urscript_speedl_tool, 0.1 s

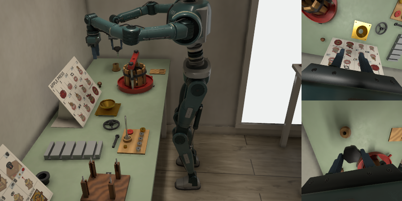R -276 769 2102, 0 100 1, 100 0 7, 53. L -339 638 1627, 0 100 -1, -12 -1 -99, 44. Base. Camera 973, -2 51 86, 100 4 0

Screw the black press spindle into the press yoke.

speedl(in_tool([-0.084, 0.025, -0.051, 0.01, 0.01, -1.20]), a=5) # right
rq_move(155) # right
speedl(in_tool([0.000, 0.000, 0.000, 0.00, 0.00, 0.00]), a=5) # left
rq_move(152) # left
set_base([0.000, 0.000, 0.00])
